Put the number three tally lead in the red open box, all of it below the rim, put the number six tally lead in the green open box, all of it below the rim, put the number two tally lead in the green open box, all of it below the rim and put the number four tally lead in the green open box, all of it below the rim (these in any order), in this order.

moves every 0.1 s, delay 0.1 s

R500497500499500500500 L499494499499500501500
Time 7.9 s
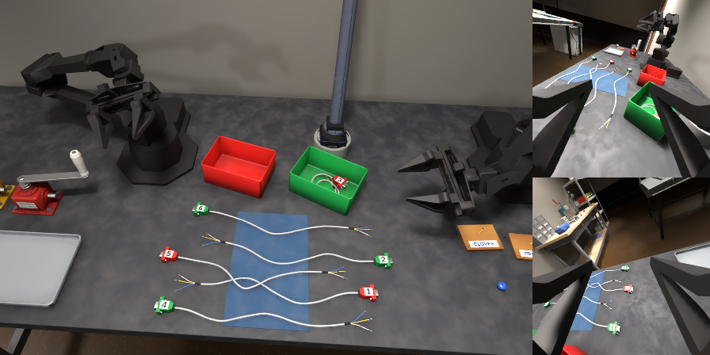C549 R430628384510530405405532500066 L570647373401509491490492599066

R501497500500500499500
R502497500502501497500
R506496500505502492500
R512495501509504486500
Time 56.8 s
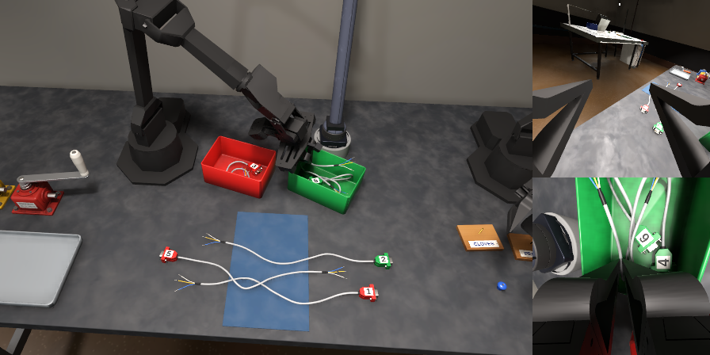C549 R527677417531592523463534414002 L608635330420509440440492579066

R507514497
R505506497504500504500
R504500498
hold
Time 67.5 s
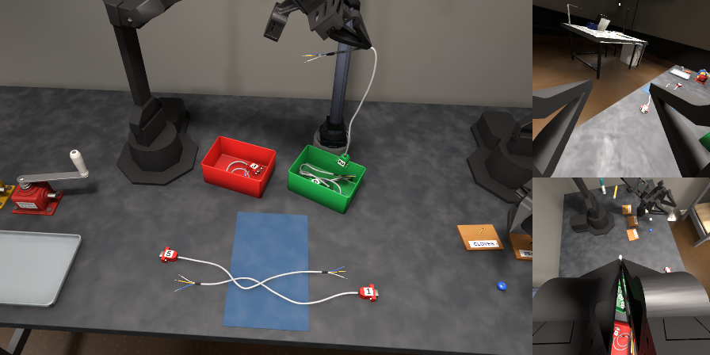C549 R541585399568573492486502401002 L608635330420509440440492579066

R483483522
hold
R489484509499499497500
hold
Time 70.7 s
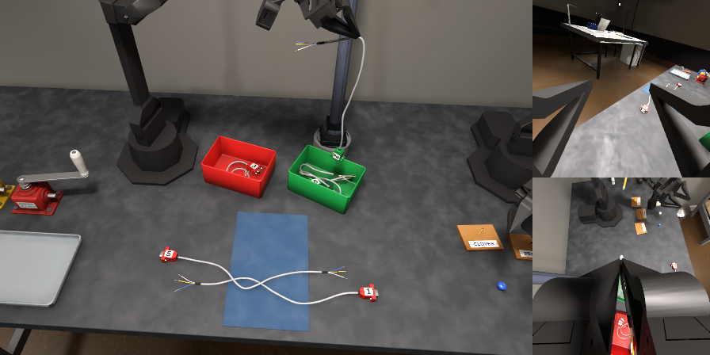C549 R538585406565576496491502400002 L608635330420509440440492579066

hold
hold
hold
hold
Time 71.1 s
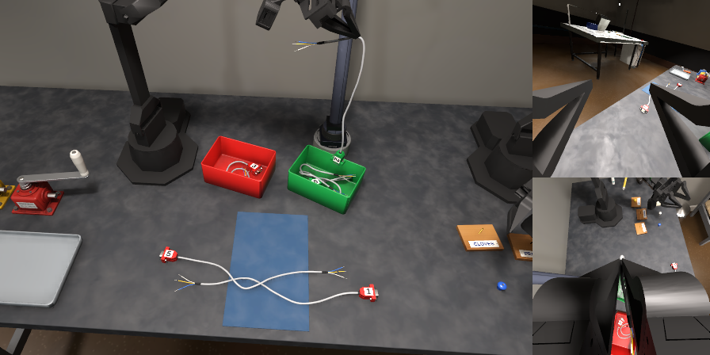C549 R538585406565576496491502400002 L608635330420509440440492579066

R490496498499501499500
R491510491498503500500
R500527480500506500500
R508536474501508499500
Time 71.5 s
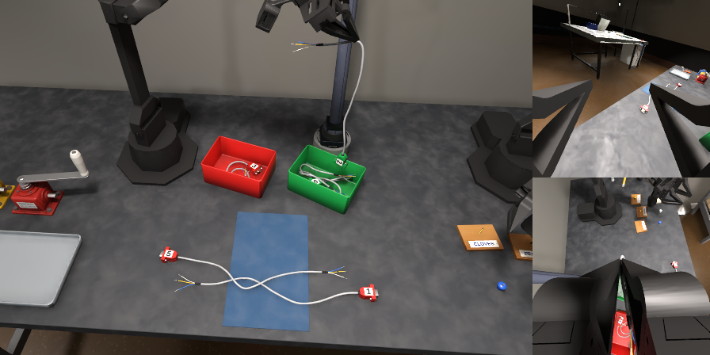C549 R538589404563577495490502401002 L608635330420509440440492579066

R504537479504507498500
R494537491507505499500
R477531513508502502500
R460520532508499503500
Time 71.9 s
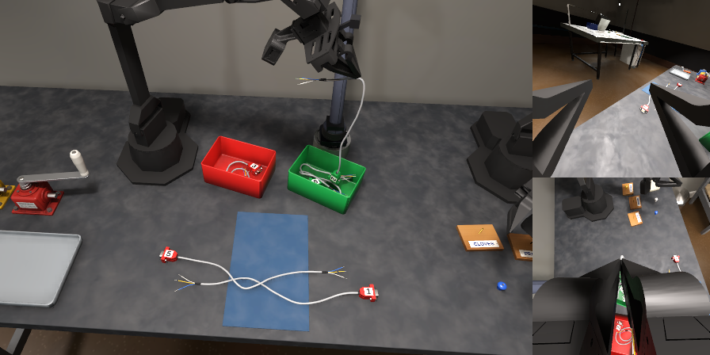C549 R540603398561579495484506402002 L608635330420509440440492579066

R450511545509496504500
R447512550510494505500
R449520548512495506500
R453529545512496507500
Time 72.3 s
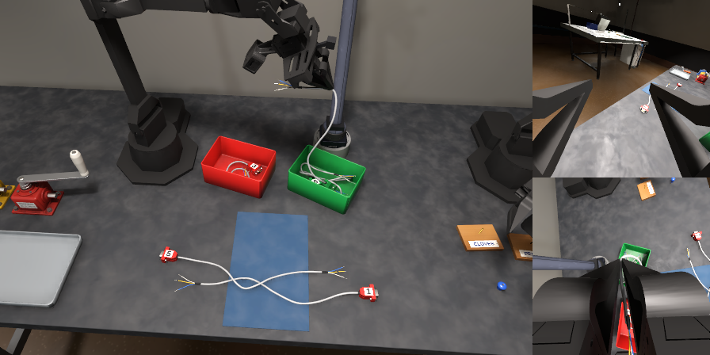C549 R527614410553584506485517403002 L608635330420509440440492579066

R461538538512499506500
R473545529511501504500
R496549514508505499500
R519550501505509495500
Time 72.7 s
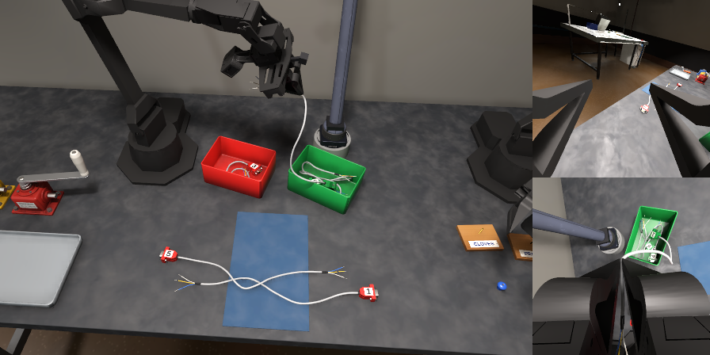C549 R517627420546587517485527405002 L608635330420509440440492579066

R541545489502511491500
R555543482501511491500
R561540479500511492500
R561539478500511493500
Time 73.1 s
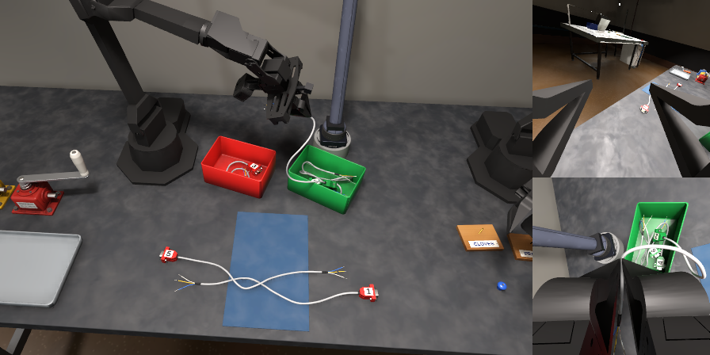C549 R526642418553583516477532408002 L608635330420509440440492579066

R561537478500511493500
R558539479501511494500
R548546482502510497500
R536553486502507501500
